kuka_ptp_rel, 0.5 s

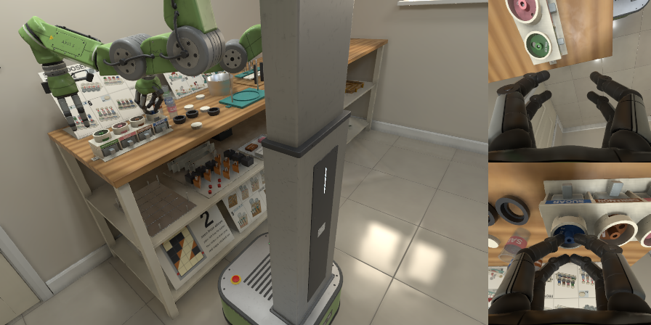R joints -35 10 38 58 135 105 91, 569 77 949, 37 0 -93, 1 100 0, 10, tips 18 -13 147, 18 13 146, -18 7 144, -18 -7 144. L joints 21 -8 81 35 52 -138 17, 502 361 1020, 0 0 -100, -97 25 0, 61, tips 18 38 146, 18 -38 146, -18 -38 146, -18 38 146. Torso joints 808. Base. Camera -460 614 1333, 59 -61 -53, -75 -65 -9

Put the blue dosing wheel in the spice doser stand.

R: PTP_REL {A1 0.04, A2 0.04, A3 -0.12, A4 -0.06, A5 0.10, A6 -0.19, A7 0.07}
R: GRIP(0.0)
R: SET_thumb({thumb_x 0.3, thumb_y -3.3, thumb_z 1.1})
R: SET_index({index_x 0.0, index_y 5.0, index_z 1.6})
L: PTP_REL {A1 0.00, A2 0.12, A3 -0.09, A4 -0.06, A5 -0.03, A6 0.04, A7 -0.03}
L: GRIP(61.1)
